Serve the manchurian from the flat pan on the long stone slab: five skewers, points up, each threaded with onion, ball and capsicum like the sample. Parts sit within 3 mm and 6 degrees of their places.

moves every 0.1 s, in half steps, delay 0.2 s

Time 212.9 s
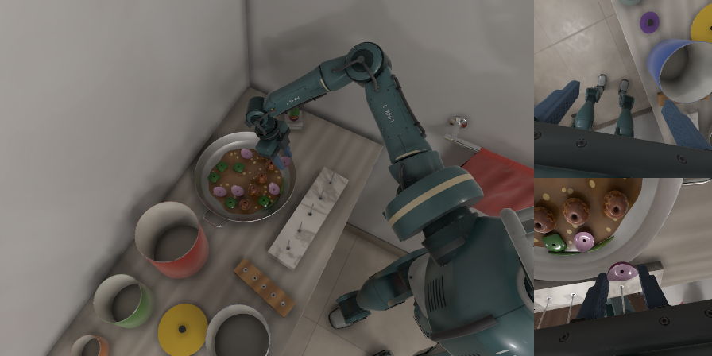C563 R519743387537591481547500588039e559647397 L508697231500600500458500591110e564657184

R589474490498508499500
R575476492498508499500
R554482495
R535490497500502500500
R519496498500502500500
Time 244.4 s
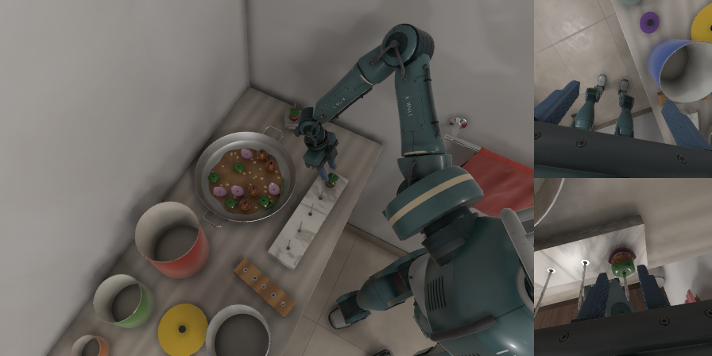C563 R544746383536590477554500584044e573639397 L508697231500600500458500591110e564657184

R466482506500522500500e503508504
R470494497499530502500
R475502492501536503500
R476504490502538501500
R476506490500538500500
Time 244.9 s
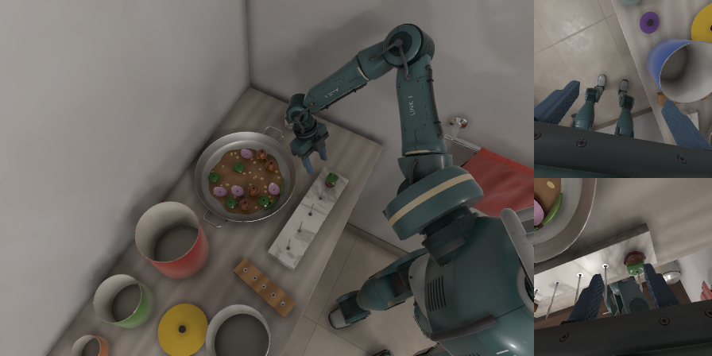C563 R537743383529591470571500570053e574640397 L508697231500600500458500591110e564657184

R476506490500538500500
R476506490500538500500
R478504491500538500500
R476504490500538500500
R476504490499538502500
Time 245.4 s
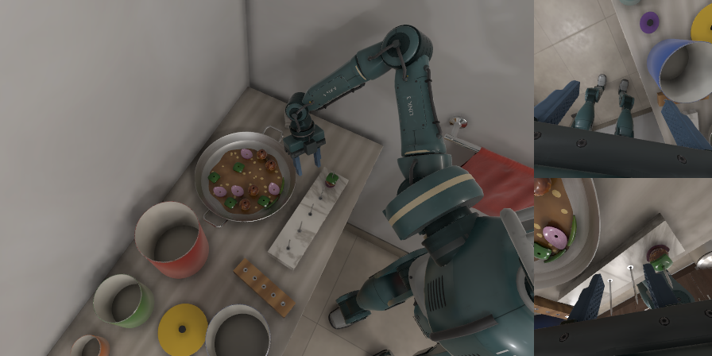C563 R530745380518591461591500541053e573641398 L508697231500600500458500591110e564657184

R476506490499538502500
R475504492502538501500
R475504492502538501500
R475504492500538500500
R477506493500538500500
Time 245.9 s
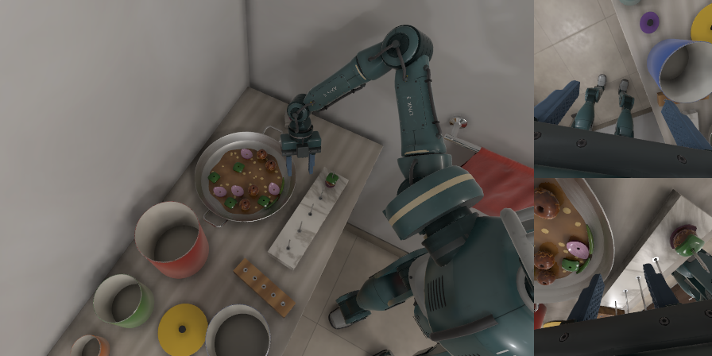C563 R522746378501591458600500502053e573640398 L508697231500600500458500591110e564657184

R477506493499536502500
R475504492499538502500
R474504494502538501500
R476504495502538501500
R476504495500538500500
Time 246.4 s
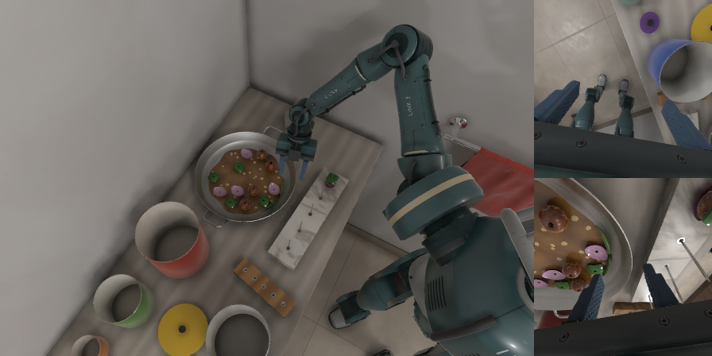C563 R516747376486591460595500467053e572639397 L508697231500600500458500591110e564657184

R476504495499538502500
R477508493499536502500
R476510495500536500500
R478512496502538501500
R478512496502538501500
